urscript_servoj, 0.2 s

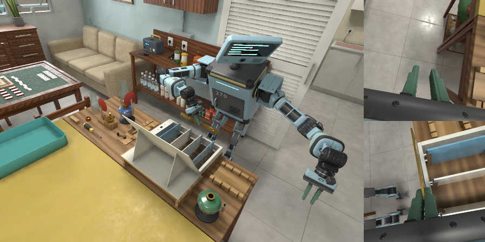R joints 111 36 -86 116 -85 59 -14, 432 -12 172, 0 57 -82, 100 1 0, 4. L joints 88 66 -37 58 -107 80 -16, 577 663 191, 46 1 -89, 0 -100 -1, 22. Torso joints 419. Base. Camera 1344 508 942, -65 -47 -59, -63 78 7
servoj([1.9309, 0.6358, -1.5004, 2.0162, -1.4881, 1.0291, -0.2404]) # right
rq_move(246) # right
servoj([1.5294, 1.1576, -0.6536, 1.0170, -1.8660, 1.3968, -0.2789]) # left
rq_move(204) # left
set_torso([0.419])
set_base([0.000, 0.000, 0.0000])

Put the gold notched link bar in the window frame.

servoj([1.8856, 0.6292, -1.5449, 1.9726, -1.5206, 0.9757, -0.2901]) # right
rq_move(255) # right
servoj([1.5267, 1.1587, -0.6534, 1.0179, -1.8647, 1.3954, -0.2789]) # left
set_base([0.000, 0.000, -0.0001])
